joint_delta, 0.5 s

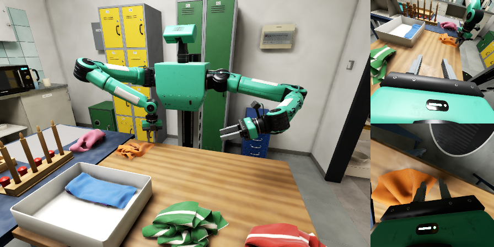R joints 104 25 -126 135 -104 62 -103, 353 -103 34, 3 -4 -100, -55 83 -4, 34. L joints 51 78 -56 104 150 -59 -82, 530 312 206, 13 -93 -34, -99 -14 -1, 52. Torso joints 593. Base. Camera 1189 341 516, -89 -26 -38, -28 96 0

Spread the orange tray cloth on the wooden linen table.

R484492481493471489513500 L500500500500500500500500 B500500500
